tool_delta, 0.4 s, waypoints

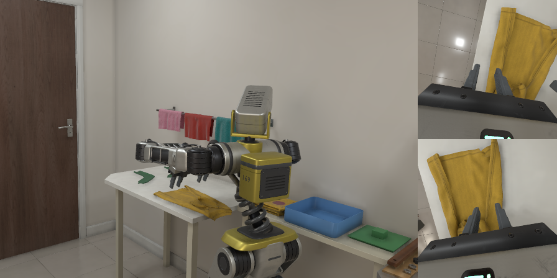R -18 539 1966, -26 93 26, 71 0 70, 34. L -152 537 1833, -26 93 27, 71 0 70, 34. Base. Camera 649, 1 16 99, 100 -4 0

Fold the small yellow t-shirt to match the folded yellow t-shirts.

R500500500 L500500500 B519500502
